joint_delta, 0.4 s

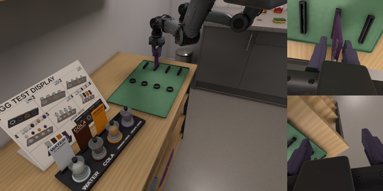R joints 17 -3 -11 80 -1 -97 12, 523 -148 152, 0 0 -100, 0 -100 0, 94. L joints 23 -11 -21 63 39 -87 105, 529 80 112, 0 0 -100, 86 51 0, 31. Torso joints 668. Base. Camera -367 797 680, 65 -43 -63, -58 -81 -4

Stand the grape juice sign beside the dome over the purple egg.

L501498504495497505500469 B500500500
